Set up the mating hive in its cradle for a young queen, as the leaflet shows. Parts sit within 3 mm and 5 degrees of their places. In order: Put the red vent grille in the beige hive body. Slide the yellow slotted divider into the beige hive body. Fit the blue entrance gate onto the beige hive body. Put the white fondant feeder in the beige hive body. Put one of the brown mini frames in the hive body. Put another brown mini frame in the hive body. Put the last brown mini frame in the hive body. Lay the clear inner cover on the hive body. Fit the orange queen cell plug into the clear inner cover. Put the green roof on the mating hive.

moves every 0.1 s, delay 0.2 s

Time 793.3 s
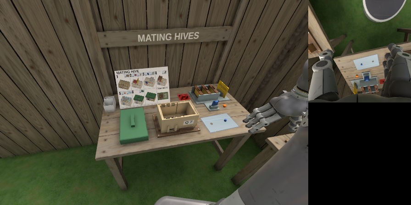C541 R630615341500600500401500510152t500408676i530590678m500590678r470590678e562530271 E506541

hold
R500497500
R500490500e500491500
R500482500e500482500
R500477500e500478500
R500478500e500479500
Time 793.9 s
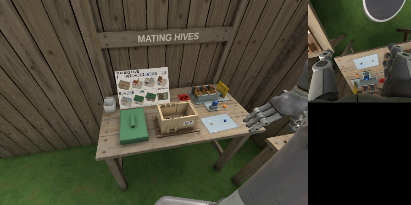C541 R630615341500600500401500510152t500408676i530590678m500590678r470590678e562531270 E506541

R500482500e500480500
R500489500e501484500
hold
hold
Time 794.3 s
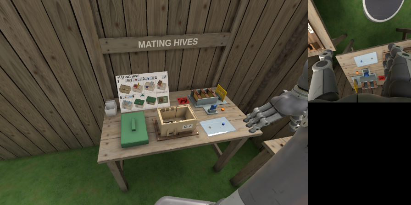C541 R630615341500600500401500510152t500408676i530590678m500590678r470590678e562531270 E506541

hold
hold
hold
B501500498
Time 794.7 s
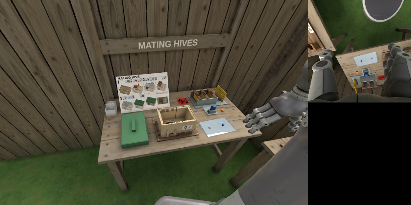C541 R630616341500600500401500510152t500408676i530590678m500590678r470590678e563530271 E506541

B503500490
B507500478
R501500500 B511500466
R501500500 B515499455
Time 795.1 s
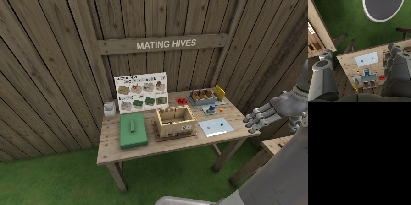C541 R630615341500600500401500510152t500408676i530590678m500590678r470590678e562530270 E506541

B518499446
R501500499 B521499439
B523499433
B524498427
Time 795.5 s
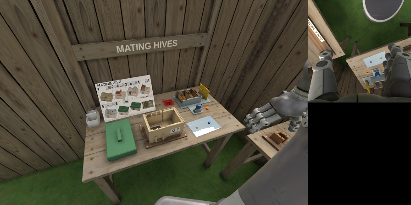C541 R630615340500600500401500510152t500408676i530590678m500590678r470590678e562530270 E506541

B525498424
B525498425
B525498427
B524498430
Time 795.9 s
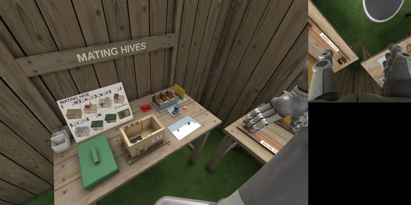C541 R630615340500600500401500510152t500408676i530590678m500590678r470590678e561530270 E506541

B522498435
B520499442
B517499450
B513499459
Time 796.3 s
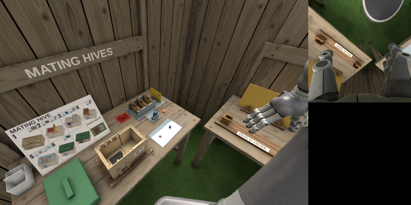C541 R630616340500600500401500510152t500408676i530590678m500590678r470590678e562530270 E506541

B510499470
R499499500 B506499482
B503500495
B508500510
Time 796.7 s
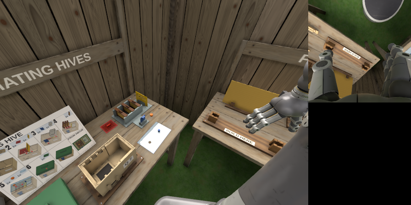C541 R630616340500600500401500510152t500408676i530590678m500590678r470590678e562530270 E506541

R499500500 B519500527
B531501544
R499501504 B541502559
R498500502 B546502565
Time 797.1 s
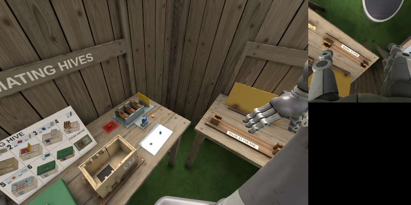C541 R630615341500600500401500510152t500408676i530590678m500590678r470590678e563530269 E506541

B546502564
B542502560
B534502551
B524501536
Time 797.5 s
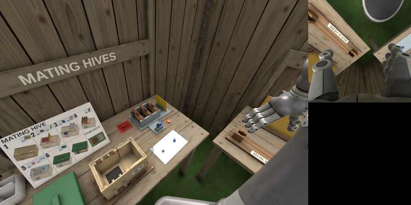C541 R630616341500600500401500510152t500408676i530590678m500590678r470590678e563530267 E506541

R501499498 B511501516
R502499497
hold
hold
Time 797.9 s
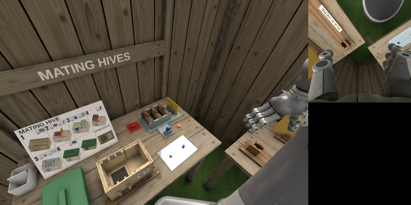C541 R630616341500600499401500510152t500408676i530590678m500590678r470590678e563530270 E506541

hold
hold
hold
hold
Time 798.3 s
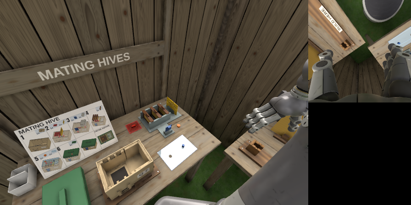C541 R630615341500600500401500510152t500408676i530590678m500590678r470590678e562530270 E506541

hold
E504508
E509520
E512527
hold
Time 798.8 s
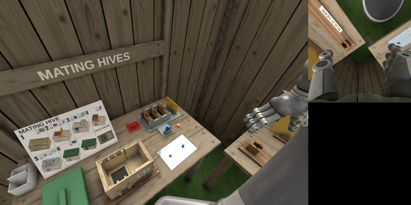C541 R630615340500600500401500511152t500408676i530590678m500590678r470590678e563530270 E507542

hold
hold
hold
hold
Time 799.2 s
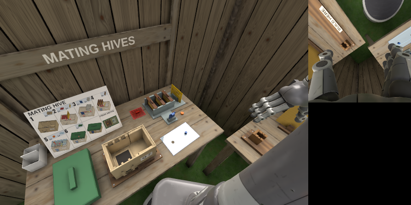C547 R635613336500600500401500515152t500408676i530590678m500590678r470590678e564528269 E509547

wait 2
Rt500497496i500501498m500501498r500501498
Rt500500499i500491503m500491503r500491503
Rt500524508i500483505m500488503r500483505
Rt500529509i500481505m500487503r500481505
Rt500530509m500490502
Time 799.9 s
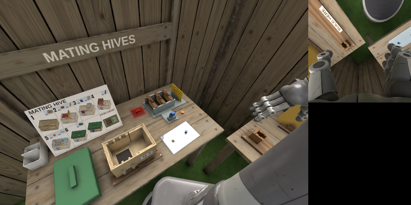C547 R635613336500600500401500515152t500408675i530586679m500586679r470586679e564528269 E509547

Rt500530505i500491501m500491501r500491501
Rt500531503i500492500m500492501r500492500
Rt500531501i500493500m500493500r500493500
Rt500527499i500493500m500494500r500493500
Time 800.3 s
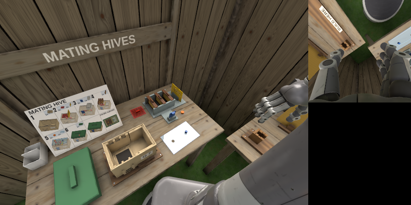C547 R635613336500600500401500515106t500443685i530568683m500572682r470568683e564528269 E509547

Rt500521496i500493499m500494499r500493499
Rt500516496i500494499m500494499r500494499
Rt500514495i500494499m500494499r500494499
R499500500t500514494i500494499m500494499r500494499
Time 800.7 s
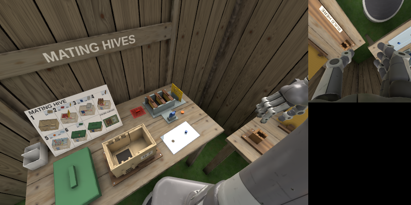C547 R635613336500600500401500515067t500473684i530559682m500564681r470559682e564528269 E509547

R494501503t500512493i500494499m500494499r500494499
R486503506500499500500t500511492i500494498m500494498r500494498
R472506512500498500500t500509493i500495498m500494498r500495498
R460509517500498500500i500495498m500495499r500495498
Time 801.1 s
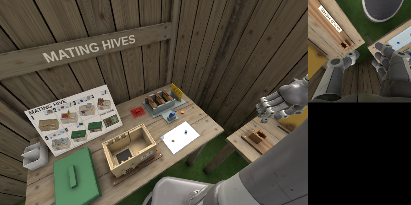C547 R633614336500600500401500515044t500489677i530552681m500556680r470552681e564528269 E509547

R451511522500497501500i500496498r500496498
R446512524500496501500t500501499m500499500
R444512524500495501500
R444512524500494501500
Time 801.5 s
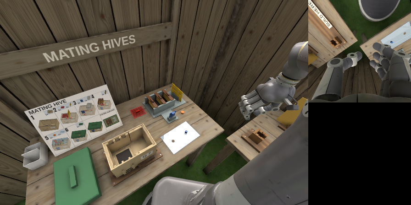C547 R615618344499600500401499510032t500495672i530545678m500551679r470545678e558527268 E509547

R445513524500494501500
R445513525501494501500
R444512524501493502500
R444512524500493502500
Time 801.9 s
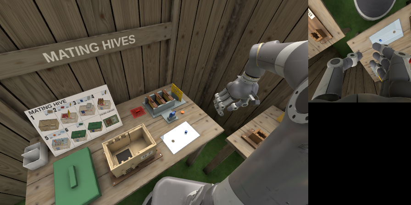C547 R590624355499600499400499502032t500496672i530545678m500551678r470545678e553526268 E509547

R445513525500493502500
R445513525500492501500
R445512524501492501500
R445512524501492502500
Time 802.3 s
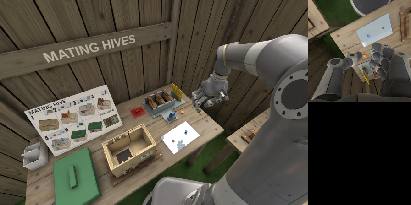C547 R565629366497600499400497491032t500496672i530545678m500551678r470545678e553527273 E509547

R445512524500492502500
R445512525500492502500
R444513525501492502500
R444513524501493501500e499515533
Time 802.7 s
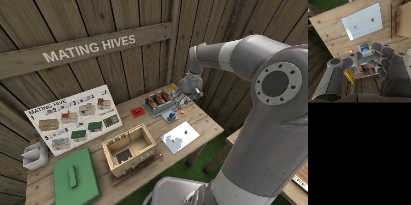C547 R540635376496600498402495479032t500496672i530545678m500551678r470545678e553530284 E509547

R445513524500493501500e496517535
R446514524500493502500
R446516524501493502500
R446518524501493501500
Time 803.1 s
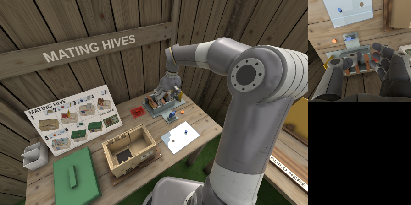C547 R515641387495600497406494468032t500496672i530545678m500551678r470545678e552537299 E509547

R448522524501494501500
R449526523501494501500
R453531521501495501500
R457537519501495501500
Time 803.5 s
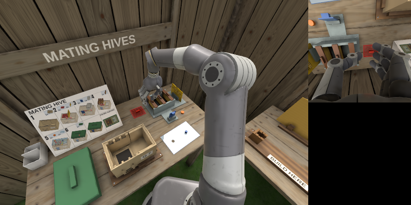C547 R491650397494600496409493459032t500496672i530545678m500551678r470545678e544548316 E509547

R467542516500496501500
R477543512500497501500
R489535507501498501500
R497524503
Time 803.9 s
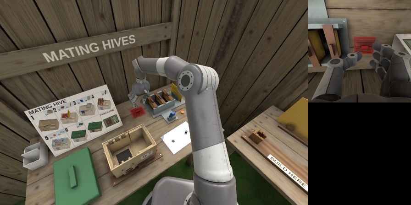C547 R474666404494600494412492453032t500496672i530545678m500551678r470545678e532563330 E509547

R501511501
R501503500
hold
hold
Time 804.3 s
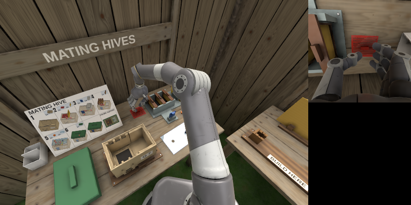C547 R472675405493600495413491452032t500496672i530545678m500551678r470545678e530570334 E509547

R502506499
R502513498501499500500
R502520498
R501523499
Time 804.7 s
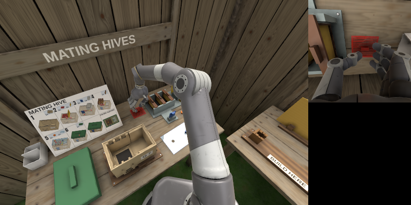C547 R472677405493600495413492451032t500496672i530545678m500551678r470545678e530570334 E509547

R500519500
R500512500
R501505500
hold
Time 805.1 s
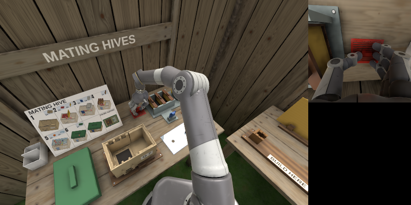C547 R472686405493600496413492451032t500496672i530545678m500551678r470545678e530573336 E509547

R500501500t500498501
Rt500496502
Rt500495503m500491499
hold
Rt500495503m500492500
Rt500495503m500492499
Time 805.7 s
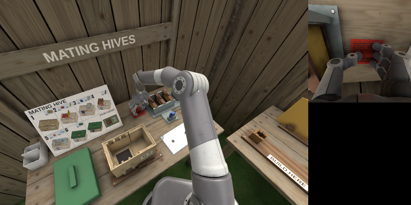C547 R472686405493600496413492451030t500496672i530545678m500549678r470545678e530574336 E509547

Rm500492499
hold
Rt500497502
hold
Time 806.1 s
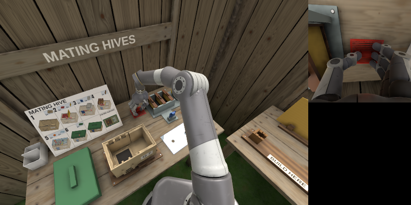C547 R472686405493600496413492451028t500494673i530545678m500545678r470545678e530573336 E509547

Rt500499500
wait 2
R501501500
R501500500
R500500500
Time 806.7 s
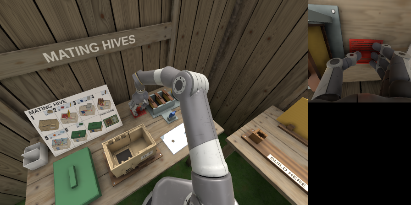C547 R472686405493600496413492451026t500493673i530545678m500543678r470545678e530573336 E509547

R500499500t500504498
R500498500t500506498
R500496500t500508498
R500488499t500508498
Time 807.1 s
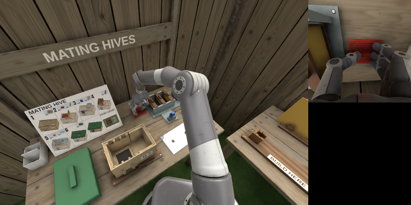C547 R472686405493600496413492451026t500493673i530545678m500542678r470545678e530573336 E509547

R500478498
R500464494t500505498
R499453488
R497448478
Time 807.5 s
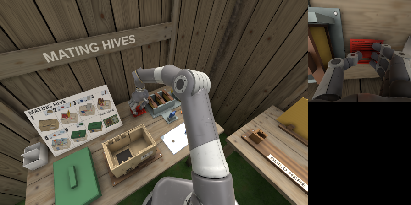C547 R472681404493600496413492451025t500496673i530545678m500545678r470545678e530571334 E509547

R495450468
R494457458499499500500
R493463451
R493471447
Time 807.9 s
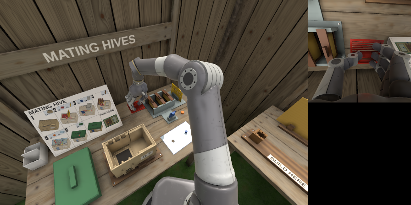C547 R471659395493600497413492451025t500496673i530545678m500545678r470545678e533556324 E509547

R492477443499499500500
R492482441
R492486440
R492489439
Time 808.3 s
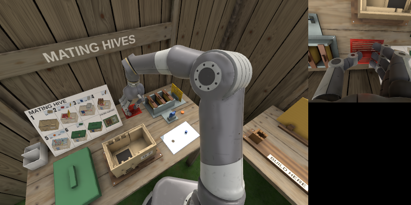C547 R468646372492600497414492449025t500496673i530545678m500545678r470545678e535541306 E509547

R492491439499499500500
R492494439
R492497439
R492504444500499500500
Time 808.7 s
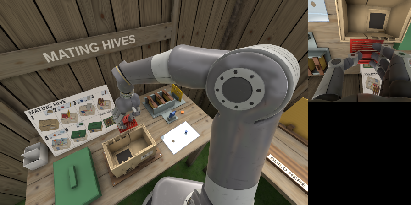C547 R465640346492600497415492449025t500496673i530545678m500545678r470545678e536530286 E509547

R493512451
R496517467
R498517484
R499510495
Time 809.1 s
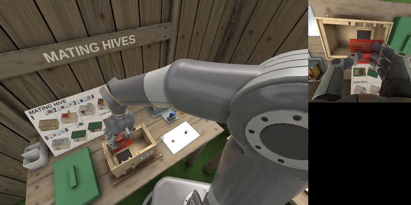C547 R462642321492600498415492448025t500496673i530545678m500545678r470545678e535526269 E509547

R500503499499500500500
hold
hold
R501503502499500500500
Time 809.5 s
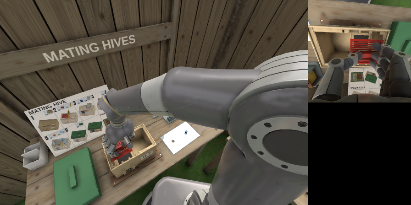C547 R461647317493600497415492448025t500496673i530545678m500545678r470545678e534526269 E509547

R501505502
R501506503
R501506501500500499500
R500507500
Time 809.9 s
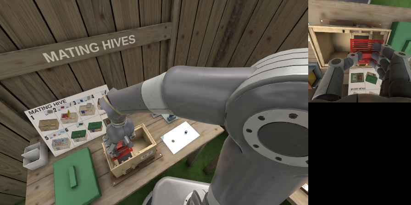C547 R462648317493600496415492448025t500496673i530545678m500545678r470545678e534526271 E509547

R500508500
R500511500
R500514500
R500521500
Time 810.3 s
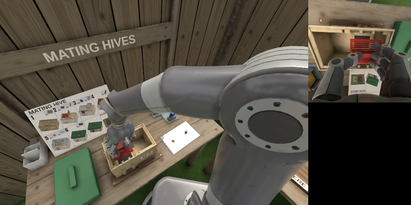C547 R462651318494600496415492448025t500496673i530545678m500545678r470545678e534527274 E509547

R500526500
R500529500
R500529500
R500529500
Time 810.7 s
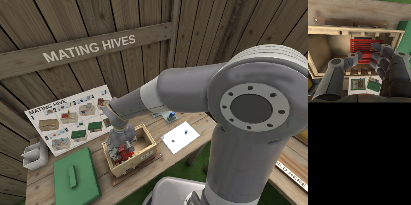C547 R462660318494600496415492448025t500496673i530545678m500545678r470545678e532529282 E509547

R501527499
R500522499
R500516500
R501511500
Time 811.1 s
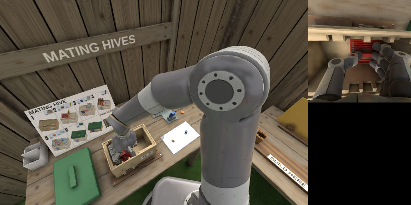C547 R462673318494600495415492448025t500496673i530545678m500545678r470545678e529533292 E509547

R501508500
R500504500
R500501500
hold
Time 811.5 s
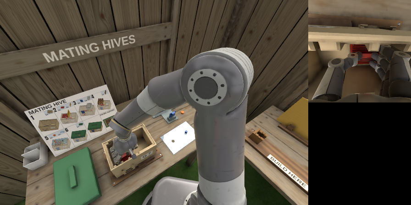C547 R462679318494600496415492448025t500496673i530545678m500545678r470545678e526536296 E509547

hold
Rt500494500m500504500
Rm500505500
Rt500493501m500506500
Rt500493502m500502500
